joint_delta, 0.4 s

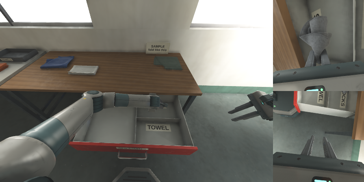R joints 104 93 -113 109 -81 70 -74, 454 -545 924, 15 25 -96, 99 -6 14, 34. L joints 62 4 -95 85 -153 77 -2, 660 -100 749, 57 -4 -82, -82 5 -57, 15. Torso joints 718. Base. Head 2 46. Camera 135 -1 1444, 69 3 -72, 4 -100 0

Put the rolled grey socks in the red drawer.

L490491494470491479498495 B500500500 E501500
